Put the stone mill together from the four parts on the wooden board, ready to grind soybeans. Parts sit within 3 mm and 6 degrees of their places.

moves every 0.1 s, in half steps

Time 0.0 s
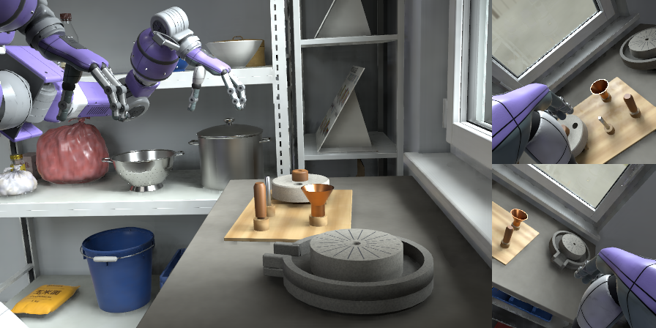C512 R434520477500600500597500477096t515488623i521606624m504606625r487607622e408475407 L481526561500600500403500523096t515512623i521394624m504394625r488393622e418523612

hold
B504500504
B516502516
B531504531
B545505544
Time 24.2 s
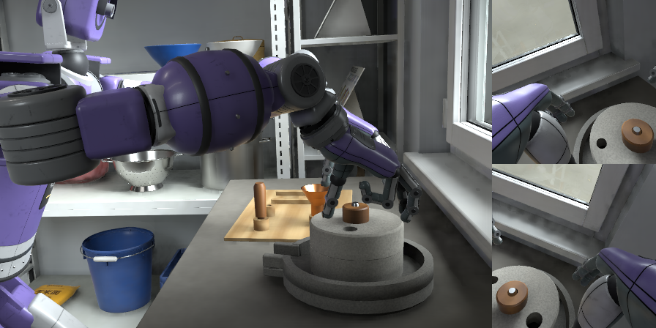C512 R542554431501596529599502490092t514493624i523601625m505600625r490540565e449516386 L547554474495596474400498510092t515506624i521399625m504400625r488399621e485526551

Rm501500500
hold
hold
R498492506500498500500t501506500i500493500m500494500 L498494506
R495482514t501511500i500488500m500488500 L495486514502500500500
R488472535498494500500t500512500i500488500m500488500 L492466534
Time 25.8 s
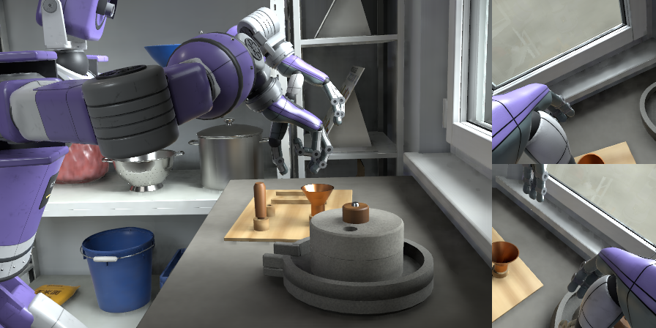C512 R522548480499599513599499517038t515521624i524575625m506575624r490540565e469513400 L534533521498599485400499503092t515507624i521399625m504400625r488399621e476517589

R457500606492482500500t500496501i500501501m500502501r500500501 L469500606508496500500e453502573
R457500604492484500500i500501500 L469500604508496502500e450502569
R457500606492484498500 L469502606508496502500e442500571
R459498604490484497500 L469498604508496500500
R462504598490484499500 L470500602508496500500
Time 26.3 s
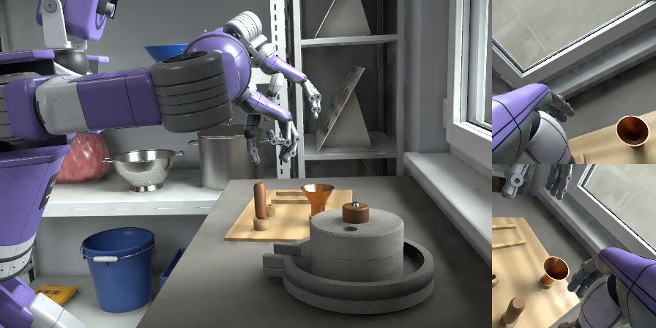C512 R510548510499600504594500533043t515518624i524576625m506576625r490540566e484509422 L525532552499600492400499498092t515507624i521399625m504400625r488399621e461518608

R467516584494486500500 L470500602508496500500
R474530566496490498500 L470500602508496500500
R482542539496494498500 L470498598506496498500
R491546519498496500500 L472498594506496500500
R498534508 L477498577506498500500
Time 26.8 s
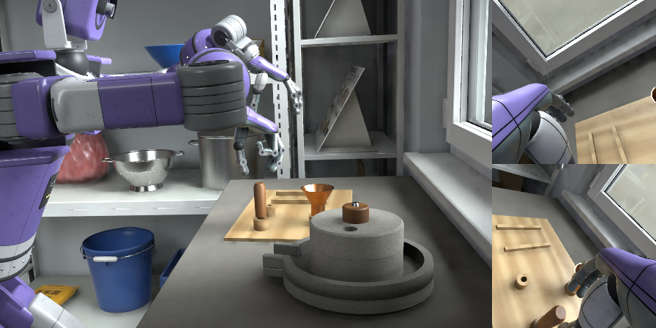C512 R505557523499600500592501540044t515518624i524576625m506576625r490540566e489512437 L517532579499600498400499495092t515507624i521399625m504400625r488399621e442518621

R500518502 L484500559506498500500
R500508500 L490500535
L495500516
hold
hold
hold
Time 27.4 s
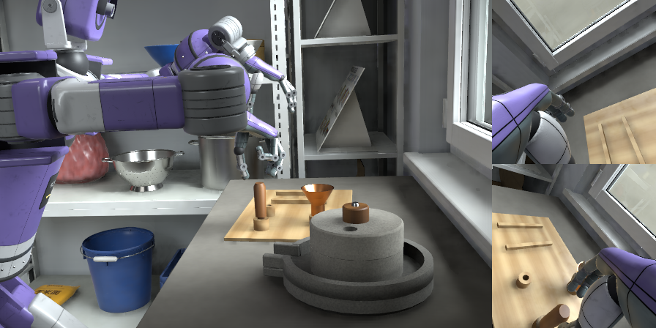C512 R505559523499600500592501540044t515518624i524576625m506576625r490540566e489513437 L515532586500600500400500494092t515507624i521399625m504400625r488399621e436517624

R502514498t500506500i500495500m500495500
R502530498500500498500
R502542498m500495500
R500546500t500504500i500496500m500495500
R500536500t500504500i500496500m500495500
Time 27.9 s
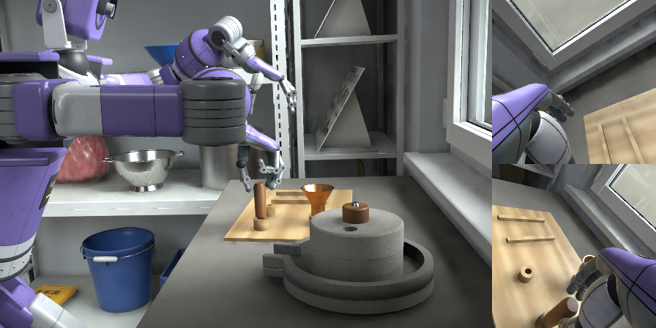C512 R505567523500600500592500540032t515524625i524571625m506570625r490540566e489518437 L515532586500600500400500494092t515507624i521399625m504400625r488399621e436517624

R500522500t500504500i500496500m500495500
Rt500505500i500496500m500495500
Rt500505500i500496500m500495500
Rt500505500i500496500m500495500
Rt499500500i500495500m500499500
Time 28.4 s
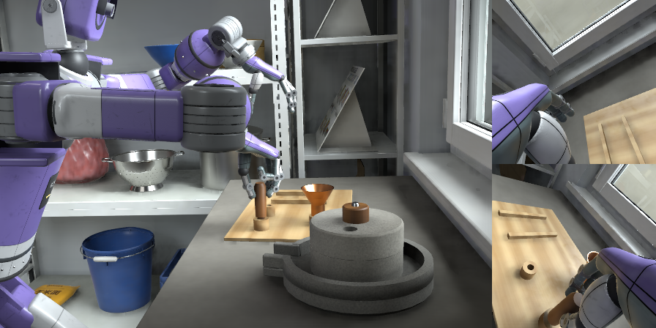C512 R505570523500600500592500540020t515529625i524565625m506563626r490540566e489520437 L515532585500600500400500494092t515507624i521399625m504400625r488399621e436517624

Rt500507498i499497499m500497498r500500499
Rt501516495i499495498m500494497r500500497
Rt503522492i499493497m500491496
Rt502520493i499492497r500500497
Ri498490497m500490496r500500497
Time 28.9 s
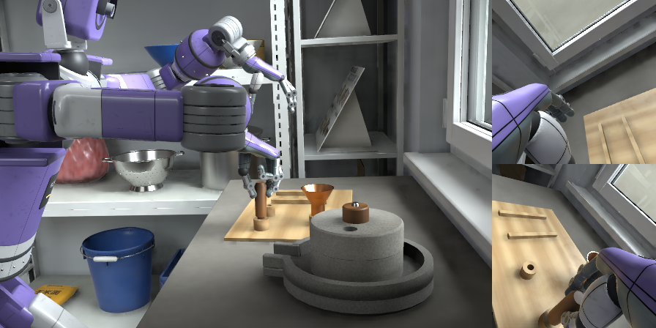C512 R505570523500600500592500540017t515532624i524565625m506563625r490540563e489520437 L515532585500600500400500494092t515507624i521399625m504400625r488399621e436517624

Ri498489497
R500494500t502518494m499490496r500500497
R500484500
R500462500r500501497
R502442498
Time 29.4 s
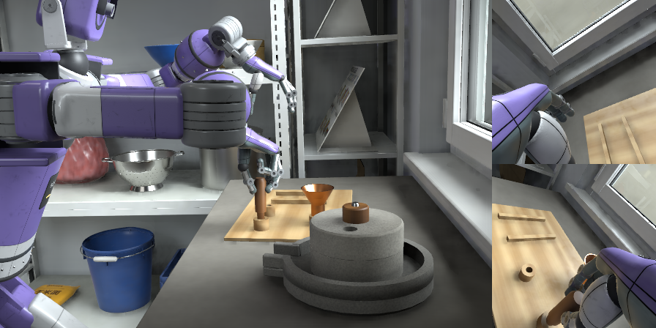C512 R505567523500600500592500540017t515532624i524565625m506562625r490540559e489517437 L515532585500600500400500494092t515507624i521399625m504400625r488399621e436517624

R509428489500502500500
R518420475500506500500r500501498
R533420456500508500500
R546426439500512500500
R555438423500514500500
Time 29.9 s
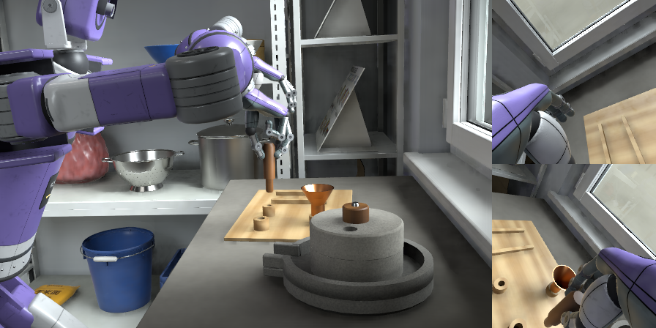C512 R512546514501600500594499534017t515532624i524565625m506562625r490542556e487507430 L515532586500600500400500494092t515507624i521399625m504400625r488399621e436517624

R559456416500516502500
R563476414500518502500
R568490410500518500500
R568498408498518500500
R566500410498518498500
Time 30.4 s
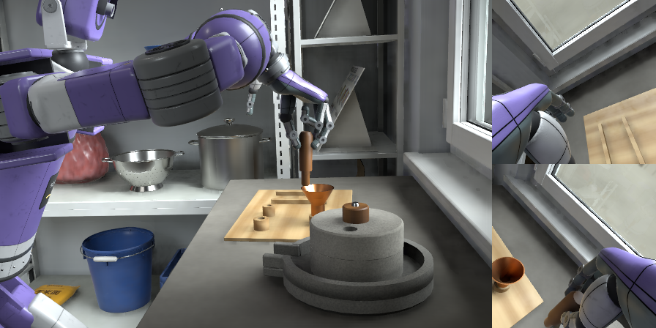C512 R527539493500600501598500521017t515532624i524565625m506562625r490542556e480506415 L515532586500600500400500494092t515507624i521399625m504400625r488399621e436517624

R568502410500518498500
R568502408500518500500e478502467
R561500416500516500500e483498477 Le500494500
R550498431500514498500
R533500456500510498500
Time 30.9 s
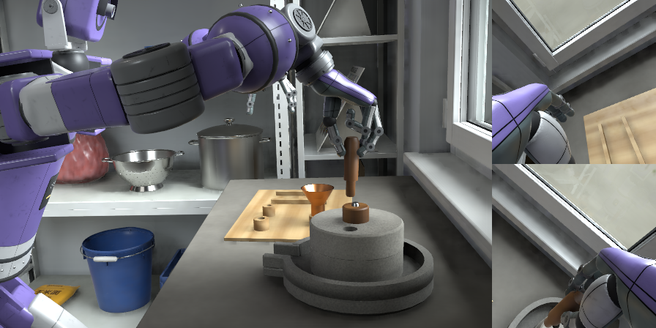C512 R545539468500600501600500504017t515532624i524565625m506562625r490542556e475507408 L515532585500600500400500494092t515507624i521399625m504400625r488399621e436516624

R518506475
R509510491498502500500
R502512496
R500508500
hold
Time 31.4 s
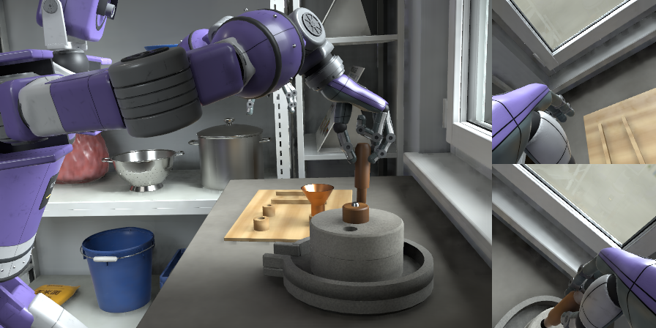C512 R547541465500600500600500501017t515532624i524565625m506562625r490542556e475508407 L515532585500600500400500494092t515507624i521399625m504400625r488399621e436516624

hold
R500502500500500498500
R496504500502500494500
R494508498504500492500
R494510498
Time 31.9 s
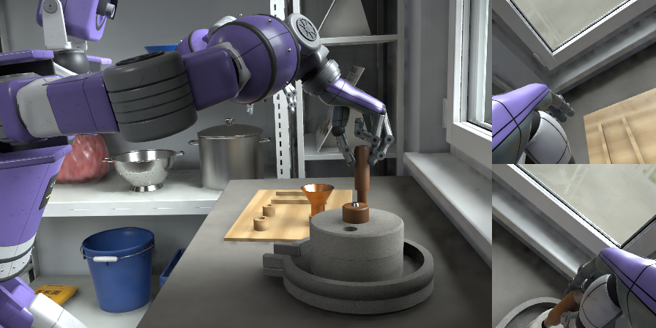C512 R547543464504600502600496501017t515532624i524565625m506562625r490542556e473509406 L515532585500600500400500494092t515507624i521399625m504400625r488399621e436516624

R498512500
R500512502
R500512500
R500512500
R500512500t501518494i498488496m500492497r500501500
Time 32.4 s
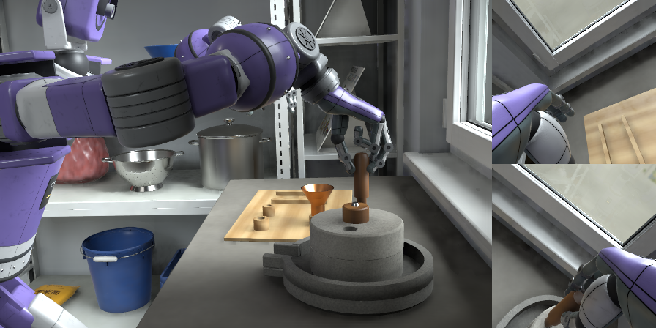C512 R547545464504600502600496501017t515532624i524565625m506562625r490542556e473511405 L515532585500600500400500494092t515507624i521399625m504400625r488399621e436516624

R500512500
R500510500
R500510500
R500512500
R500512500
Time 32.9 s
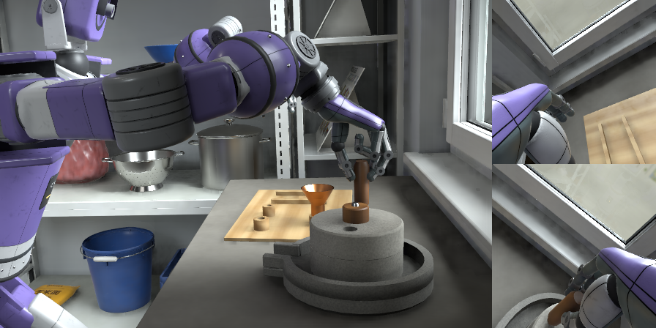C512 R547549465504600502600496501017t515532624i524564625m506562625r490543556e473512405 L515532585500600500400500494092t515507624i521399625m504400625r488399621e436516624

R500512500
R500510500
R500510500
hold
hold
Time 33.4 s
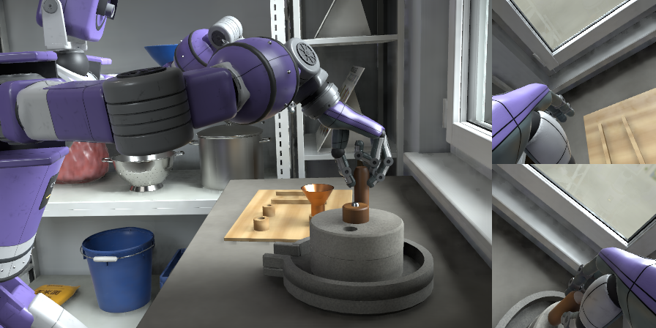C512 R547551465504600502600496501017t515532624i524564625m506562625r490543556e473513405 L515532585500600500400500494092t515507624i521399625m504400625r488399621e436516624

R500500500
hold
Rt502513496i498491497m500494497
R500502500t501505499i499497499m500498499
R500504500t500499500i500501500m500501500
Rt500499500i500501500
Rt500498500i500502500m500502500
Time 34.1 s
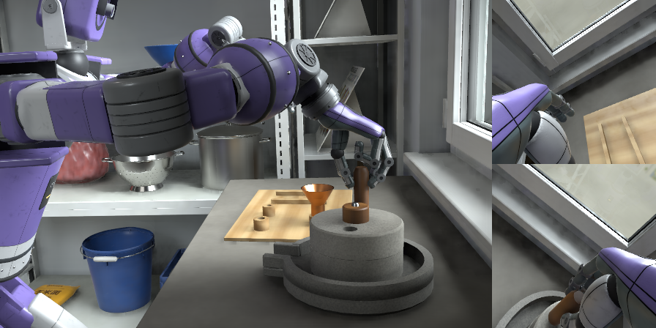C512 R547552465504600502600496501020t515529624i524566625m505563625r490543556e473513405 L515532585500600500400500494092t515507624i521399625m504400625r488399621e436516624

R500496500t500498500i500502500m500503500
R500486500t500494500i500506500m500507500r500499502
R500464500t500489500i500511500m500512500r500499505
R500450502t500485500i500515500m500516500r500497506
R497446510500498500500t500483500i500517500m501517500r500498506
